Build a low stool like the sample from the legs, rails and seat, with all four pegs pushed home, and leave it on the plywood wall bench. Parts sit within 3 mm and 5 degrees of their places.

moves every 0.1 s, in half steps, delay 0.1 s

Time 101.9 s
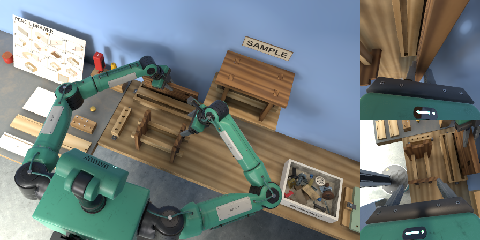C561 R538808411456588516535500594089e612795333 L525839480558581509533467589020e411800435

L490482456536500487500
L490480451536502487500
L488482443534502487500
L487480437534502487500
L484478427535502486500
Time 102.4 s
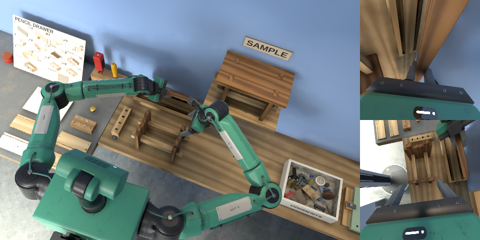C561 R538808411456588516535500594089e612796333 L523836467566568532527438574020e395800435

L485474420536502487500
L484474414536500487500
L485474413536500487500
L486478410537502485500
L487480412538502487500
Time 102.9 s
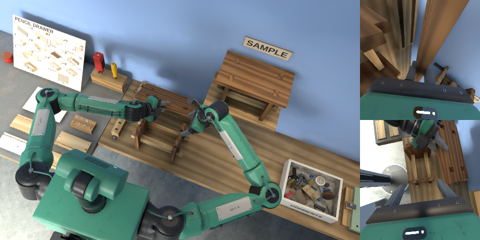C561 R538808411456588516535500594089e612796333 L519830445573546550519416551020e388809433

L487484412536502487500
L488488414536502487500
L486496414536502487500
L482504415536502487500e505560475
L477512422535502488500e499556473
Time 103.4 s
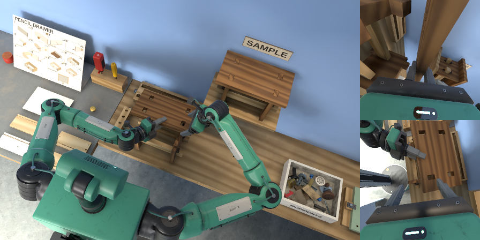C561 R538808411456588516535500594089e612796333 L516828423577520560508403522020e389824428

L474520430530504489500e489552472
L473524444525504491500e482542475
L475522457521504493500e482532478
L482512475513502495500e488518486
Le494506494
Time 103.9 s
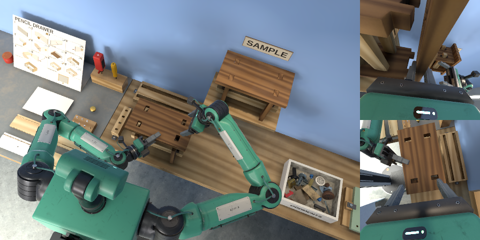C561 R538808411456588516535500594089e612796333 L510834408580501560500400501020e387837422

hold
hold
hold
hold
L500504496504502495500
L501516493
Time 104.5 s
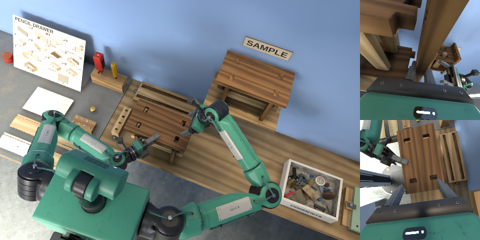C561 R538808411456588516535500594089e612796333 L509834408580501560500400501020e386837421

L499522494
L498520496504500498500
L498522496e497506495
L497524499e497506495
L497512499e498504496
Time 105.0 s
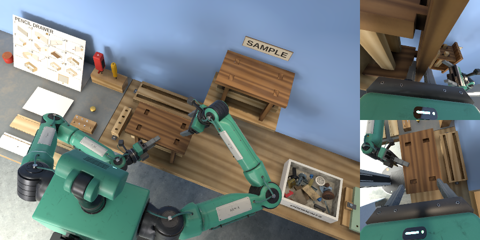C561 R538808411456588516535500594089e612796333 L510840407580499559499400500020e385841419

Le499502498
hold
hold
hold
L497498499504498498528
hold
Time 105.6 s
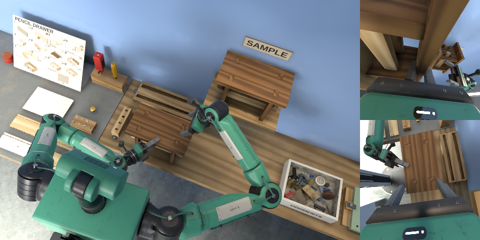C561 R538808411456588516535500594089e612796333 L510842407580499559499400500020e385841419

hold
L496500497502500499500
L498500483500506500500
L501498459501512502500
L506498438501520502500e504496503
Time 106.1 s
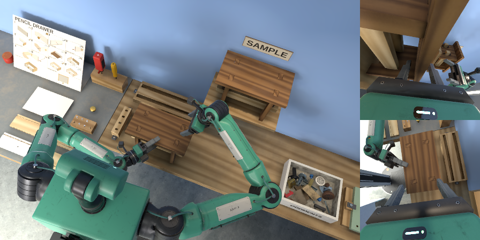C561 R538808411456588516535500594089e612796333 L510842405582498558498400499048e384842418

L513498430503524501500e508492507
L519498433502528499500
L525498437500530500500
L528500438500532500500
L530498437500532500500
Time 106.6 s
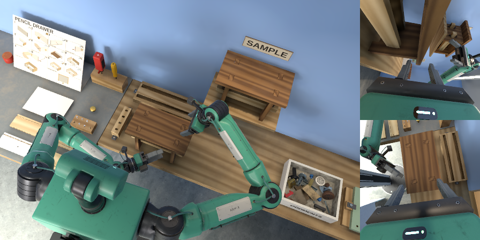C561 R538808411456588516535500594089e612796333 L515842388593498537499400498048e387841419

L527498445500528500500e522482516
L521498455500524500500
L514498470500516500500
L504496486500508500500
hold
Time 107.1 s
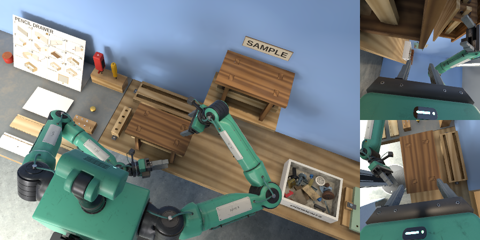C561 R538808411456588516535500594089e612796333 L521842377598498518498400499048e392838422

hold
hold
hold
R512522493502500504460
R528548489504500507460
R543570484503500510460
